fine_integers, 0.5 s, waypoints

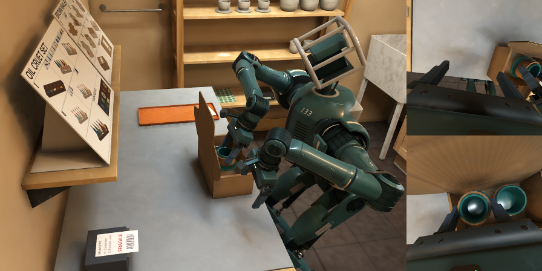R 443 149 989, 46 1 -89, 4 -100 1, 68. L 416 355 1012, 18 -24 -95, 5 -97 25, 110. Base. Camera 714 1115 1728, -16 -82 -55, -98 17 3
44344,14898,98937,30517,659,7429,6830,41636,35497,101166,28776,1098,2495,10974,0,0,0

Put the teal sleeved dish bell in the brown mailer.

44589,15161,89857,30541,674,7487,5845,41635,35480,101176,28768,1096,2494,10974,-1,-3,0
